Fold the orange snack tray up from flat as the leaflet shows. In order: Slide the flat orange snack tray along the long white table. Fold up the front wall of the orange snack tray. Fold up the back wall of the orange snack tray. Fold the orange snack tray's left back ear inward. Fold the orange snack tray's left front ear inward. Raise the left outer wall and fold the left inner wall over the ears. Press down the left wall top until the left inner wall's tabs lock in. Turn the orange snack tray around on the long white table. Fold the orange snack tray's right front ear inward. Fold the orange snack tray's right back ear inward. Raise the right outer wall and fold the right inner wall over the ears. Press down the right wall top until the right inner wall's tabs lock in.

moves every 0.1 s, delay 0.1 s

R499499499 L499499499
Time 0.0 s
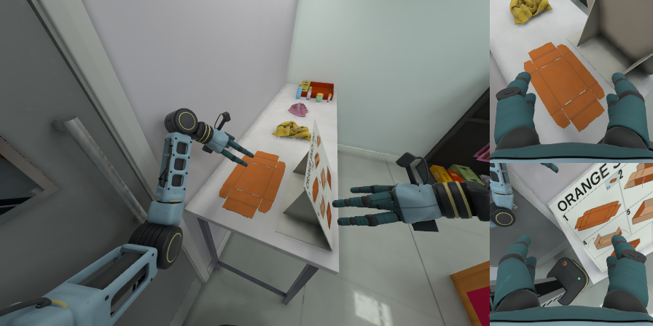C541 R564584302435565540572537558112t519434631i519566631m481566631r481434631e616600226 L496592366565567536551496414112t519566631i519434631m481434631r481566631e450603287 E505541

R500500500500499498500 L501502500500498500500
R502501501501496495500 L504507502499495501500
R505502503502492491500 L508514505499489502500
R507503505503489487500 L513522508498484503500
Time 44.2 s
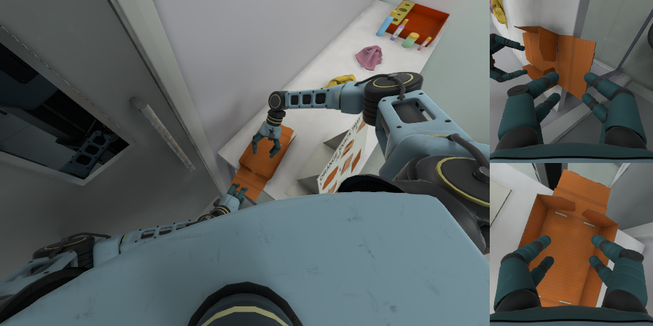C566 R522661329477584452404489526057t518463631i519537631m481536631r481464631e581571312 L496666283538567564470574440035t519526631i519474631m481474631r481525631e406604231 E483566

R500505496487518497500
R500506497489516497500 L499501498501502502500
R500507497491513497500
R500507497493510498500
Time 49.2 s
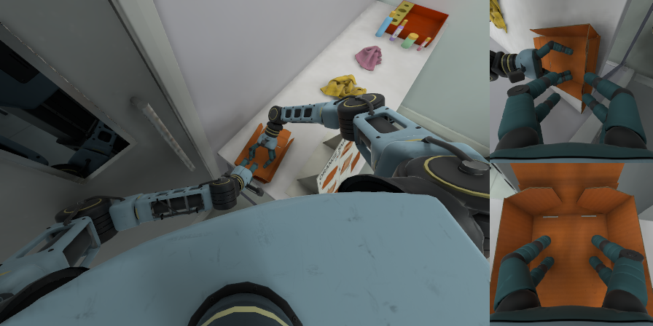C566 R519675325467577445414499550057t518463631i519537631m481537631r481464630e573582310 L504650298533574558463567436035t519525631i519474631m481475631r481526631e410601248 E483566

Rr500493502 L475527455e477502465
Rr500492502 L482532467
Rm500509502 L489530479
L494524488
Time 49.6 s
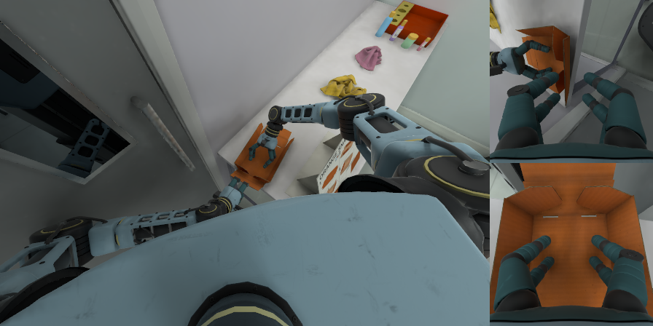C566 R519674325468577445414500550057t518463631i519537631m481537631r481464631e573582311 L496658284533574558463567436035t519525631i519474631m481475631r481526631e405602238 E483566

L497515494
L498508498
Rm500510501r500491501
hold
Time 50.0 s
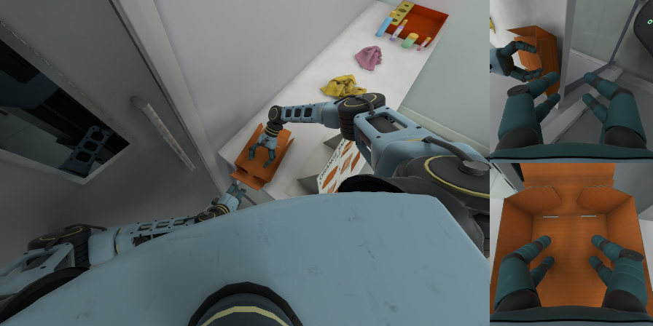C566 R519674325468577445414499550057t518463631i519537631m481536631r481464631e573582311 L495663282533574558463567436035t519525631i519474631m481475631r481526631e404602236 E483566

hold
hold
Rr500490501 L502509505
L504515510
Rm500511501 L507513516
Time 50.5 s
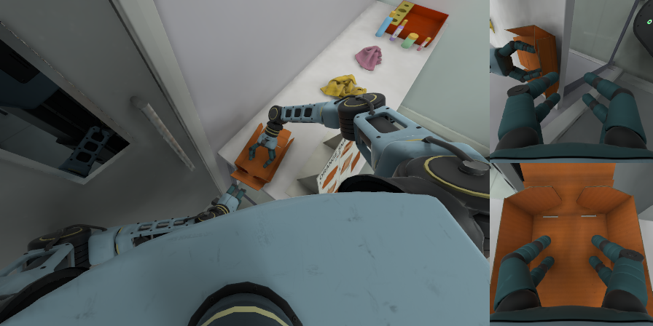C566 R519674325468577445414499550057t518463631i519537631m481536631r481464631e573582311 L495665283533574558463567436035t519525631i519474631m481475631r481526631e405603237 E483566

L510504519
L512494522
Rr500489501 L514488524
L515486527e512497522
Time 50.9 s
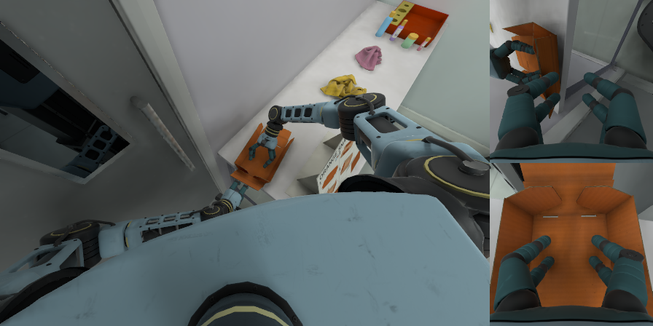C566 R519674325468577445414499550057t518463631i519537631m481536631r481464631e573582311 L498666289533574558463567436035t519525631i519474631m481475631r481526631e409604241 E483566

L516487529e514497524
L517491531499500500500e518497526
Rr500488501 L518496532497500501500
Rm500512500 L518501533494500503500
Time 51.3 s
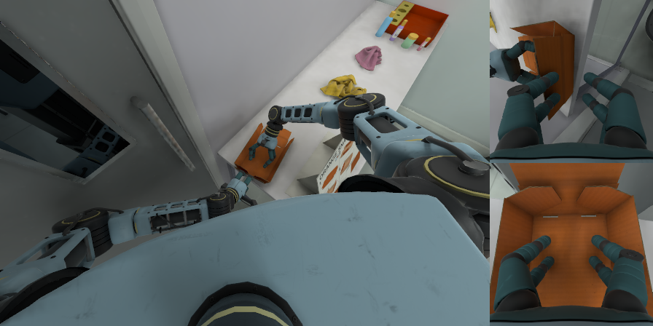C566 R519674325468577445414499550057t518463631i519537631m481536631r481464631e573582311 L503662298533575558463566435034t519525631i519474631m481475631r481526631e414603249 E483566

L517504531492500505500
L515509527489500507500
L512512520487500507500
L508512513488500506500i500500499
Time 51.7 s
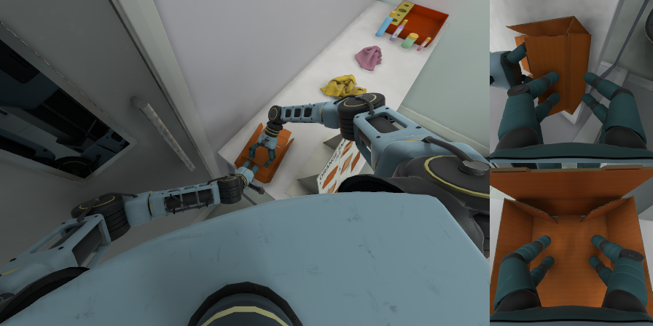C566 R519674325468577445413500550057t518463631i519537631m481536631r481464631e573582311 L509664307529581551459558430034t519525631i519475631m481475631r481526631e423601257 E483566

Rm500513501r500487501 L504510507491500505500
L502507503
hold
L500506501497500501500
